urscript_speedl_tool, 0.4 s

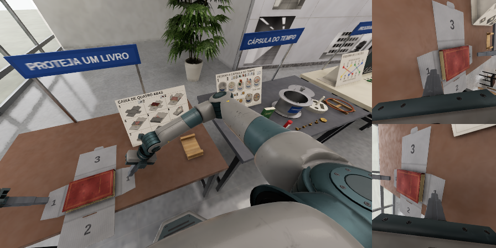R -282 641 242, -56 81 -20, 76 59 27, 0. L -629 640 119, 56 80 19, 76 -59 27, 0. Base. Camera 689, 0 74 67, 100 0 0

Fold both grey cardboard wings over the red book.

speedl(in_tool([-0.002, 0.038, -0.006, -0.65, 0.00, 0.00]), a=5) # right
rq_move(255) # right
speedl(in_tool([-0.001, -0.060, -0.017, 0.65, 0.01, 0.00]), a=5) # left
rq_move(254) # left
set_base([0.000, 0.000, 0.000])
